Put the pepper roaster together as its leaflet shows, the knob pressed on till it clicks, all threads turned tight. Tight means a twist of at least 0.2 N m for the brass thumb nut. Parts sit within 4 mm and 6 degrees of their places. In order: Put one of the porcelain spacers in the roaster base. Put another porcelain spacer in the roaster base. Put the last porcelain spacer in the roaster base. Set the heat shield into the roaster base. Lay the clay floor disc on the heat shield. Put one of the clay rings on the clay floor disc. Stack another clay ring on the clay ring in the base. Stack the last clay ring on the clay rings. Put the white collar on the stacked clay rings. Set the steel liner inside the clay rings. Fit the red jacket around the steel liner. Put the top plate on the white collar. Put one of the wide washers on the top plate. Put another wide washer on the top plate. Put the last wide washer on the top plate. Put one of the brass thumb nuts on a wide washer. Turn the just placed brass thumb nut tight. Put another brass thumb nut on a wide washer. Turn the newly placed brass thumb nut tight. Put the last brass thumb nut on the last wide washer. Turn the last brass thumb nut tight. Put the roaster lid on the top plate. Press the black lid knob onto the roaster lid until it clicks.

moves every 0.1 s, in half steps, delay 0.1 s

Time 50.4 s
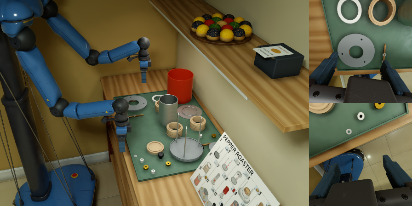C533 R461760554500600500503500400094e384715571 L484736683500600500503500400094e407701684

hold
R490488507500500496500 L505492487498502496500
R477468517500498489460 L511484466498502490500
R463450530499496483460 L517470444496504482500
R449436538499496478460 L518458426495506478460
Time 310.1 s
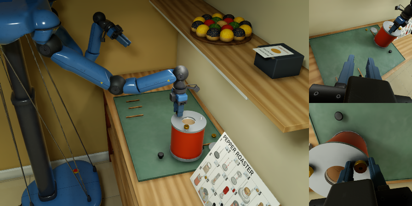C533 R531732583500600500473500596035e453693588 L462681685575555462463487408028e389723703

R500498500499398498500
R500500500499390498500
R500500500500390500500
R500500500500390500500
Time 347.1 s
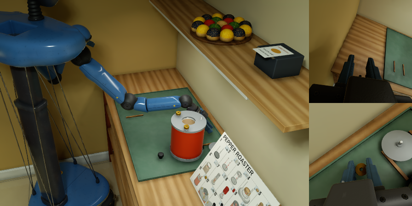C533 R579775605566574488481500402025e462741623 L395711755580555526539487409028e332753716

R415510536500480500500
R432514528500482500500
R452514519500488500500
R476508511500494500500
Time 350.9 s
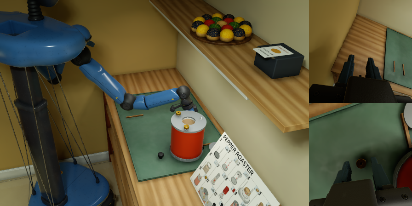C533 R557774615528596502516498401044e464739623 L395711755580555526539487409028e332753716

R495500498497488532500
R495500498497490528500
R496498500497494519500
hold
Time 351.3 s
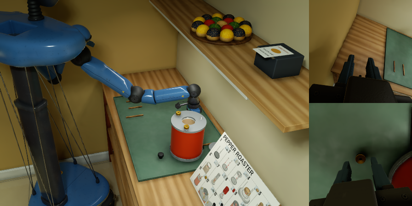C533 R556774615503600501524500403044e475726622 L395711755580555526539487409028e332753716

hold
hold
R499522498
R499544498
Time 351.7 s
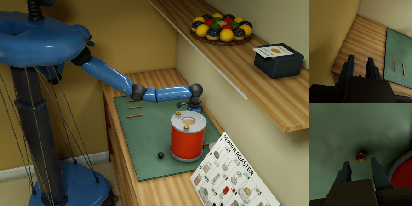C533 R556774615500600500525500403044e477724623 L395711755580555526539487409028e332753716

R499548498
R502540499499500498500
R500522500
hold
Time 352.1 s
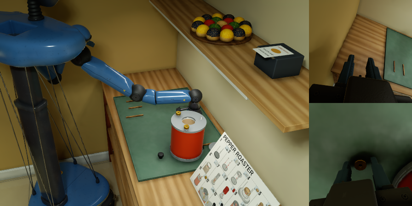C533 R556784615500600500525500403044e476725622 L395711755580555526539487409028e332753716

hold
R500500500500500500470
hold
hold
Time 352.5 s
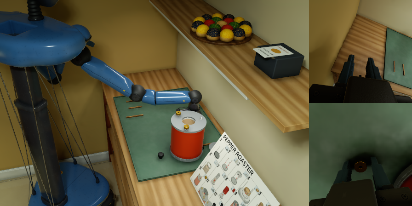C533 R556785615500600500525500403044e476726623 L395711755580555526539487409028e332753716

hold
hold
hold
hold
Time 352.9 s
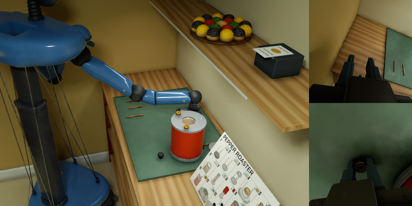C533 R556785615500600500525500403026e476726623 L395711755580555526539487409028e332753716

hold
R499474498500498500500
R502446495500496500500
R510422483500488500500
R516408471500478500500
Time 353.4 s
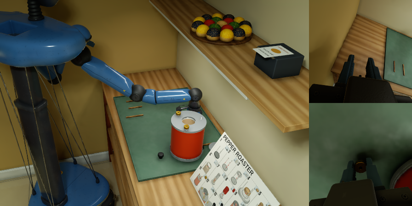C533 R556779614500600500527500404026e476725622 L395711755580555526539487409028e332753716

R519404465499472498500
R522404462497470499500
R521404458497468499500
R520406456499468498500
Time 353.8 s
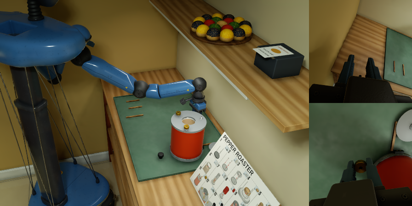C533 R560759607501600499545499411026e482715618 L395711755580555526539487409028e332753716

R517408455499468498500
R516408451499468498500
R510420449499470498500
R503434444497470499500
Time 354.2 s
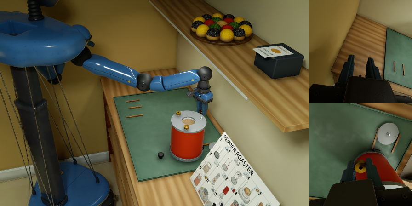C533 R564738597503600499566498425026e487701613 L395711755580555526539487409028e332753716

R493452431498470501500
R483468422499470503500
R479486433502474504500
R483500451502482504500
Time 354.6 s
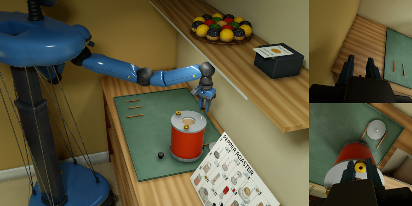C533 R563727582502600499582497442026e488690604 L395711755580555526539487409028e332753716

R489506474500490504500
hold
R501498502
hold
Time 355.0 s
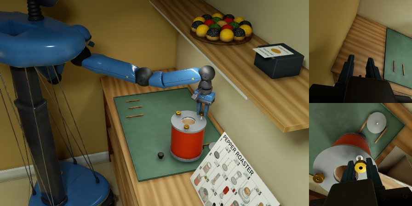C533 R560728575500600500587500450026e487688601 L395711755580555526539487409028e332753716

hold
hold
hold
hold
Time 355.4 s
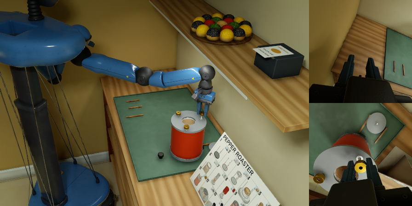C533 R561727575500600500586500450026e487687601 L395711755580555526539487409028e332753716

R499500498
hold
hold
hold
R498500501502500499500
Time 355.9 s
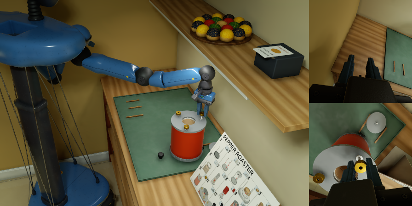C533 R560728575500600500586500450026e487687601 L395711755580555526539487409028e332753716

R497504503
R495508504
R497508503
R498508501
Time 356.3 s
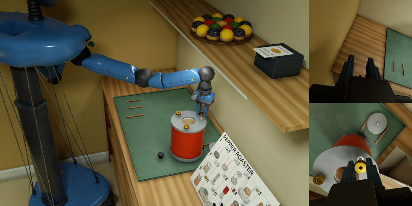C533 R560729576500600500586500450026e487689601 L395711755580555526539487409028e332753716

R500508500
R500508500
R499510498
R499508498
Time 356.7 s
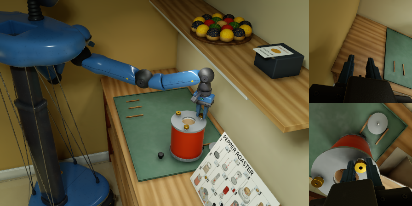C533 R560731576500600500586500450026e487691601 L395711755580555526539487409028e332753716

hold
hold
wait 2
R498498501500544500500
R498498501500588500500
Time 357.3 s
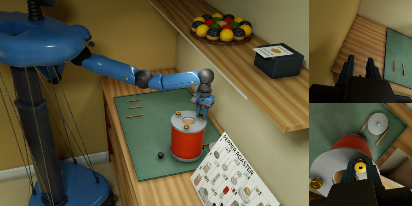C533 R560732576500600500586500450025e486691601 L395711755580555526539487409028e332753716

R497498499500600500500
R497498499500602500500
R497498499500602500500
R497498499500596500500
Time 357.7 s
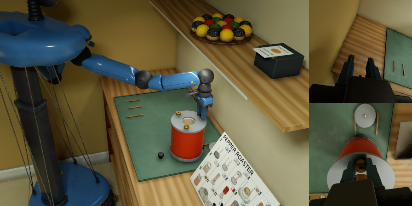C533 R560732576500600500532500405025e486692601 L395711755580555526539487409028e332753716

R497498499500574500500
R497498499500548500500
R497498499500536500500
R497498499500534500500
